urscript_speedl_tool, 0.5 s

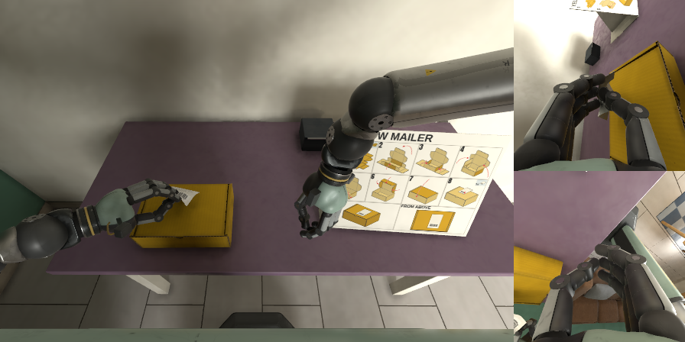R 123 504 230, -17 95 -26, 67 -9 -74, 0, tips 0 -8 145, 23 3 146, 0 6 147, -23 3 146. L -202 469 288, 78 30 54, 0 87 -49, 0, tips 0 7 144, 23 -1 145, 0 -8 147, -23 -4 145. Base. Head 0 52. Camera 658, 0 79 61, 100 0 0

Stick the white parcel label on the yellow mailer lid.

speedl(in_tool([0.001, -0.001, 0.000, 0.00, 0.00, 0.00]), a=5) # right
rq_move(254) # right
set_thumb([0.000, 0.000, 0.000]) # right
set_index([0.000, 0.000, 0.000]) # right
set_middle([0.000, 0.000, 0.000]) # right
set_ring([0.000, 0.000, 0.000]) # right
speedl(in_tool([-0.004, 0.007, -0.026, 0.00, 0.01, -0.01]), a=5) # left
rq_move(255) # left
set_thumb([0.000, 0.005, 0.002]) # left
set_index([0.000, -0.001, 0.003]) # left
set_middle([0.000, 0.000, 0.000]) # left
set_ring([0.000, -0.004, -0.001]) # left
set_base([0.000, 0.000, 0.000])
set_head([0.00, 0.00])
